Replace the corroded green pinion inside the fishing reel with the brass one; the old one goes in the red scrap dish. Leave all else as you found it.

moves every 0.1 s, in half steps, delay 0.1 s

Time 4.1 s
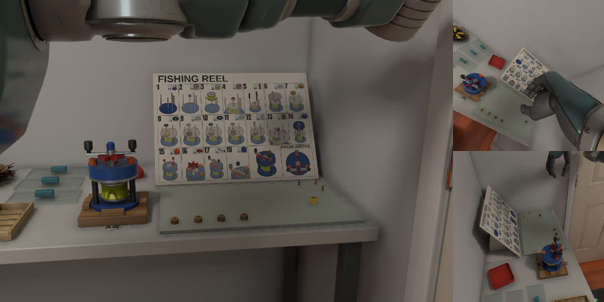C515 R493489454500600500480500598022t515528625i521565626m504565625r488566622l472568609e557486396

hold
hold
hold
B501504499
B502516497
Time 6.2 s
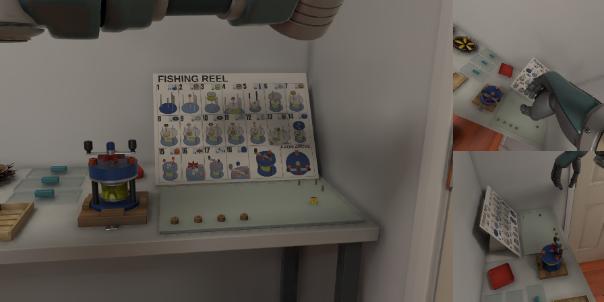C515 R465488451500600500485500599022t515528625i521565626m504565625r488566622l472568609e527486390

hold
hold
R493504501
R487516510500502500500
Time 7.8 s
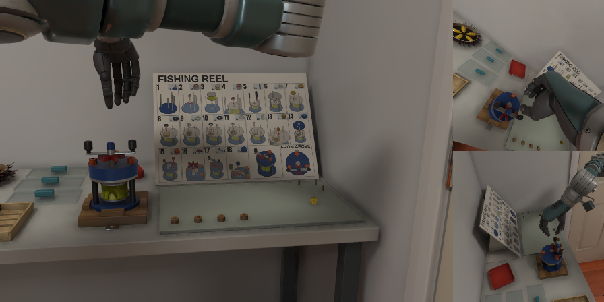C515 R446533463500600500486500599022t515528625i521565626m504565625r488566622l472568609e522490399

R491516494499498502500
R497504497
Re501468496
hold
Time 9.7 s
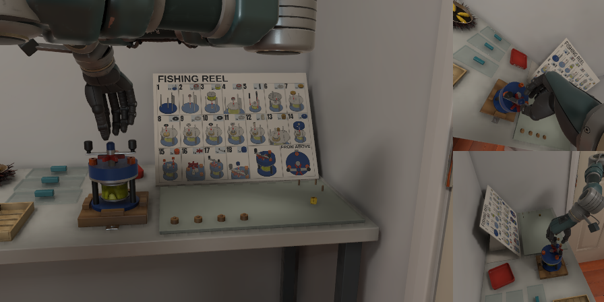C515 R446546457509600501496500600022t515528625i521565626m504565625r488566622l472568609e520495401

R496524499
R497514497
hold
R499500497500502500500
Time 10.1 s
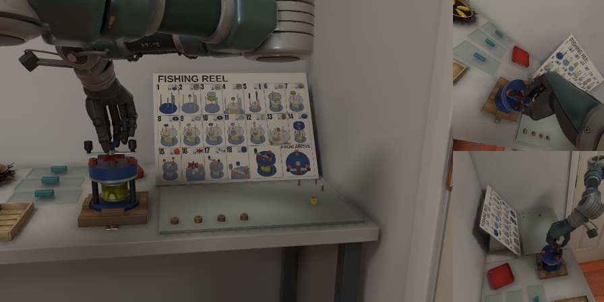C515 R446551457509600501496500600022t515528625i521565626m504565625r488566622l472568609e520496401

hold
R496498499500500500500
Rt500503500i500497500m500497500r500497500l500497500
Rt500506500i500494500m500495500r500495500l500495500
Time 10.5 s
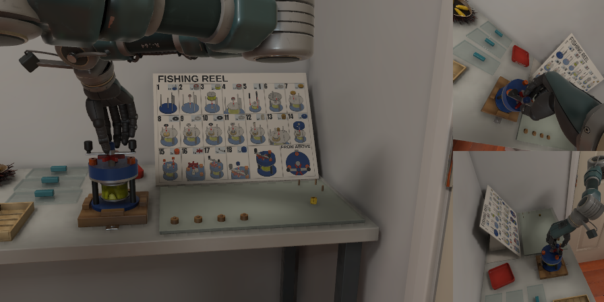C515 R446551457509600500497500600022t515528625i521565626m504565625r488565622l472568609e520496402

R499498497m500495500r500495500l500495500
Rt500505500i500494500m500494500r500495500l500495500
Rt500505500i500494500m500494500r500495500l500495500
Rt500503500i500494500m500499500r500494500l500495500
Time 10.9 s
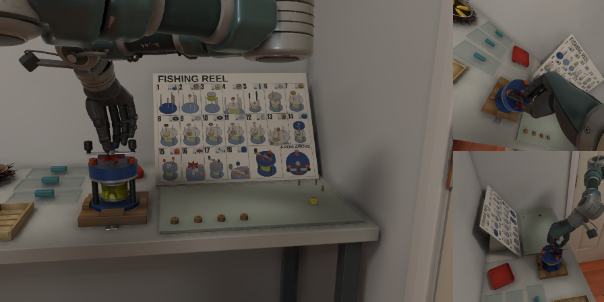C515 R446551457509600500497500600010t515534625i521559626m504559626r488559622l472561609e520496402

Rt500509497i500495498m500497498r500494500l500494500
Rt501518493i499491496m500494497
Rt502518493m500494497
Rt501518494i499490496m501492497r500498500l501497500
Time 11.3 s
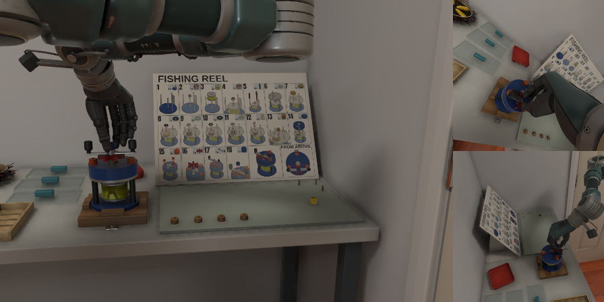C515 R446551457509600500497500600007t516536624i521557626m503559626r488552622l472555609e520496401

Rt501517494i499489496
hold
Ri499490496
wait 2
R501498498500500504500
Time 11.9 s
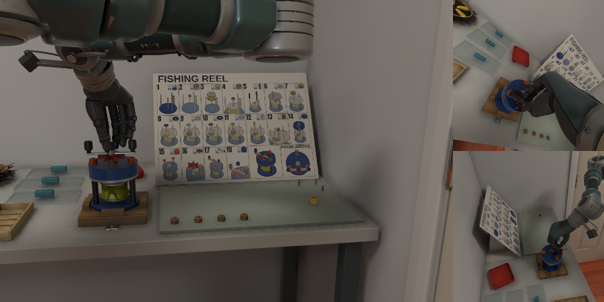C515 R446551457509600500497500600006t516536624i521556625m504559626r488551622l473552609e520496401

R501496498500500511500
R501496496499500513500t501519493m500491496
R501494498499500513500t501517493m500492496
R501496498499500513500t500519493i499490497m501491496
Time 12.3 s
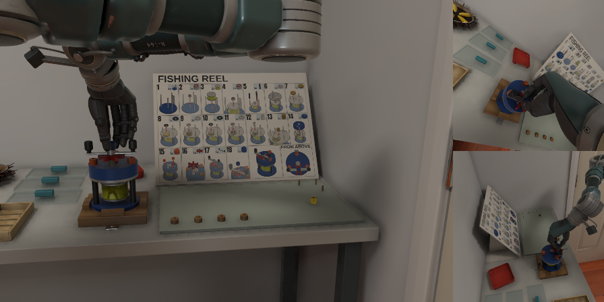C515 R446550457503600500496500600005t516538624i521555625m503559626r488551622l473552609e522496399

R501498498499502513500t499516494i499491497m501491496
R501498498499500513500t499515495
R501498498499500513500
Rt499516494
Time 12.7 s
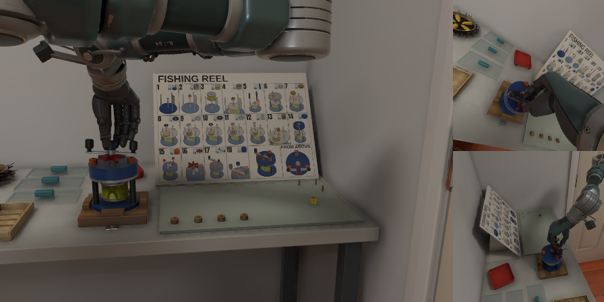C515 R446550457492600500497500600004t517538624i521555625m503559626r488551622l473552609e525495394

Rt499515494i500492497
R497498497500500496500
R496498499502500490500t498515494
R494500498501500487500
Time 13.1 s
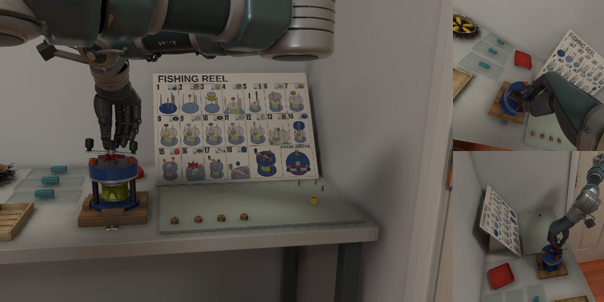C515 R447550457494600500497500600004t516538624i521554625m503559626r488551622l473552609e524495395

R494500498501500487500
hold
R497500497501500496500
R499500497501500498500
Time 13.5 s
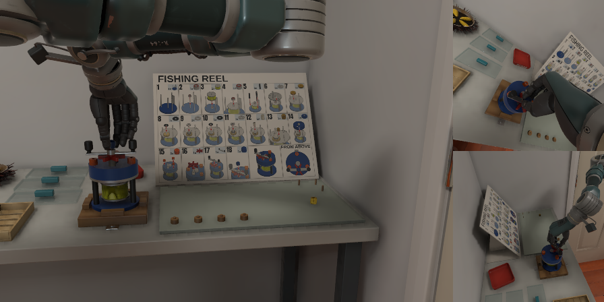C515 R446550457500600500497500600004t516538624i521554625m503559626r488551622l473552609e523496397

hold
hold
Rt499511496i499495498m501492496
R499498497t500504499i500498499m500497499
Rt500499500i500501500m500501500r500501500
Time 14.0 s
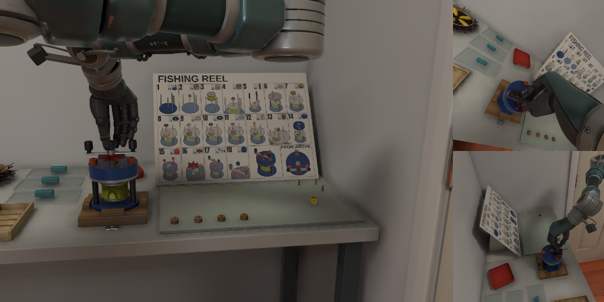C515 R446550457500600500497500600004t516537624i521554625m503559626r488551622l473552609e522496398

Rt500499500i500501500r500502500l500502500
Rt500499500i500502500m500502500r500503500l500503500
Rt500498500i500502500m500502500r500503500l500503500
Rt500495500i500507500m500505500r500507500l500506500
